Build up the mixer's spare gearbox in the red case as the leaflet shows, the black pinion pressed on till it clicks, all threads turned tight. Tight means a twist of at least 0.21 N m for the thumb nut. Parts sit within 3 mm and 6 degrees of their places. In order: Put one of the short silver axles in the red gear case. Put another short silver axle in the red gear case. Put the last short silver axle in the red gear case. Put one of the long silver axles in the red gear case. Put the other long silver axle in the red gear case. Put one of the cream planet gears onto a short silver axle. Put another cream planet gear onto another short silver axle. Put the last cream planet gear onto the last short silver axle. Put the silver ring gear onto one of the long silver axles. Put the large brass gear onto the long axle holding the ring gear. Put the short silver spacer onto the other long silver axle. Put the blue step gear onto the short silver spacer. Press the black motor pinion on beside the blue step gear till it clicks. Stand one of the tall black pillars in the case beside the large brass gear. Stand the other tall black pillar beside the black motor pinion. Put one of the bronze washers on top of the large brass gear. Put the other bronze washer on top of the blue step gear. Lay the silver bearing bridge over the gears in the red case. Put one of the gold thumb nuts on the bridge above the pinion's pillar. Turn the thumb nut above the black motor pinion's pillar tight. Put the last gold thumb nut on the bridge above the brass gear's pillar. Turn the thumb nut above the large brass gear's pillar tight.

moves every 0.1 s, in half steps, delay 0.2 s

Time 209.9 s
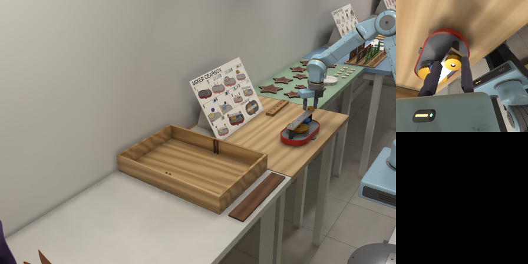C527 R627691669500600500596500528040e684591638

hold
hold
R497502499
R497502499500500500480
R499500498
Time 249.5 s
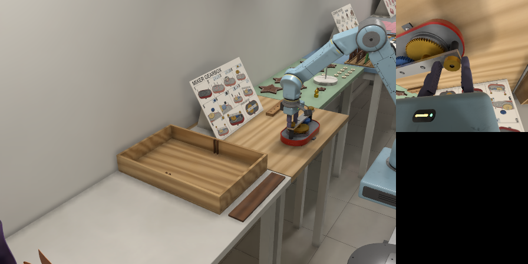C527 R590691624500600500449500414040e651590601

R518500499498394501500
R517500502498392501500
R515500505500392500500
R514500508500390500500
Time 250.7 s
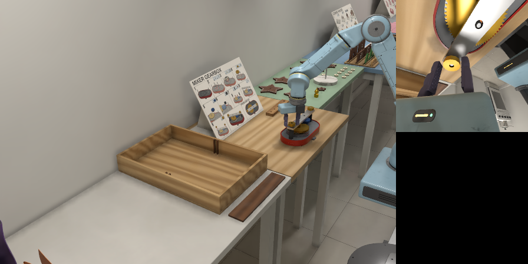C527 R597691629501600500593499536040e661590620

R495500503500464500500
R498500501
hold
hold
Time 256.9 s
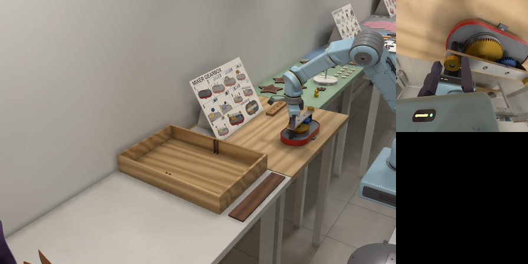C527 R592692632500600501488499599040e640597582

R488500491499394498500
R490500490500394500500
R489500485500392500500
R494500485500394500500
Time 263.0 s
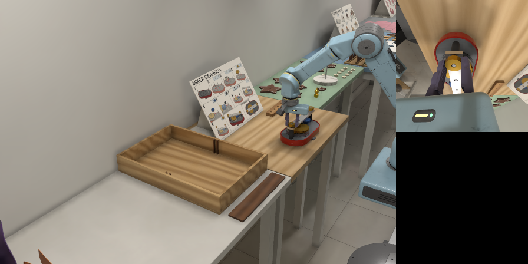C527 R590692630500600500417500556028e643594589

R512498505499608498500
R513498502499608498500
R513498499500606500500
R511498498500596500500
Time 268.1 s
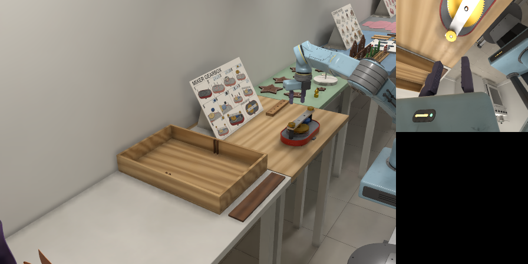C527 R603662626500600500598500519038e636610549

R554510478
R531518486
R513514495
hold
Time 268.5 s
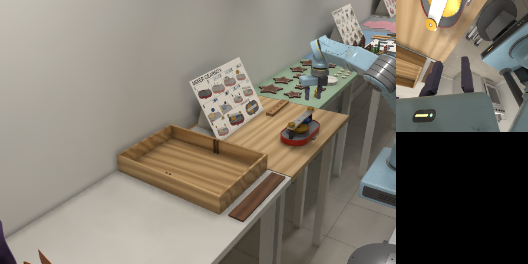C527 R616660620500600500598500518038e642608543

hold
hold
hold
hold
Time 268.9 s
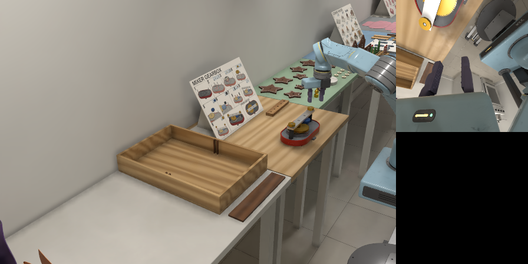C527 R617661620500600500598500518038e642608542

hold
hold
hold
hold
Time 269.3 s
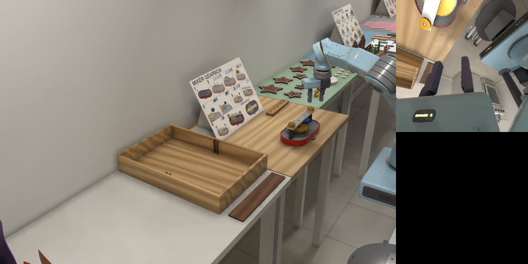C527 R617661620500600500598500518038e642608542

hold
hold
hold
hold
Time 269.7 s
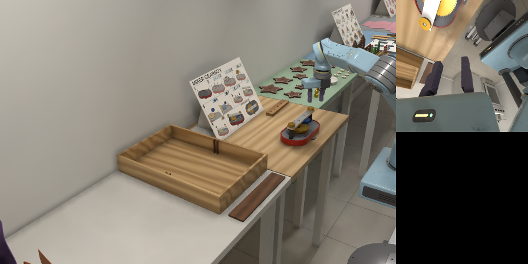C527 R617661620500600500598500518038e642608542

done
